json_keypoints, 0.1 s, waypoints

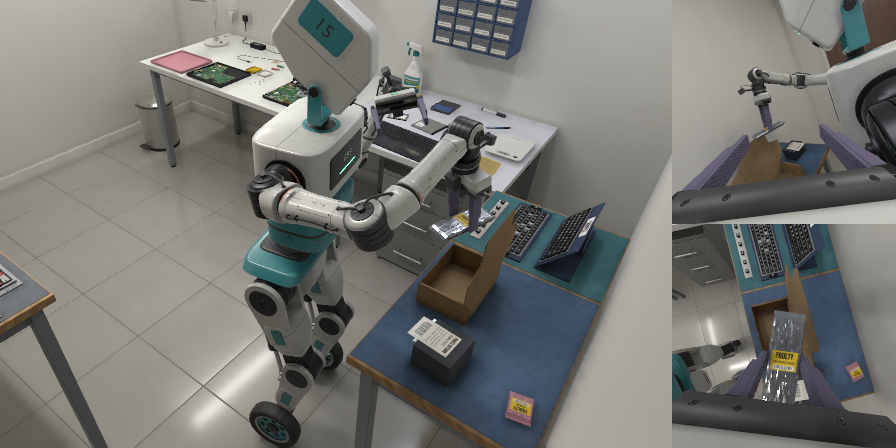R 481 -31 1146, 11 18 -98, 82 -57 -1, 60. L 220 235 1226, 46 -89 -7, -87 -43 -25, 128. Base. Camera 603 -1094 1900, -32 73 -61, 91 42 2
{"right": {"points": [467.9, -52.1, 1263.4, 448.3, -8.0, 1146.5, 514.0, -53.3, 1145.6]}, "left": {"points": [165.1, 341.7, 1234.6, 155.9, 203.6, 1208.0, 284.4, 267.3, 1244.6]}, "base": [0.0, 0.0, 0.000]}

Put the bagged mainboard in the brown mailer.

{"right": {"points": [447.0, -26.9, 1223.2, 422.1, 12.8, 1106.5, 489.9, -20.4, 1105.1]}, "left": {"points": [165.2, 342.2, 1234.6, 156.4, 204.1, 1207.9, 284.7, 268.1, 1244.5]}, "base": [-0.1, -0.2, -0.001]}
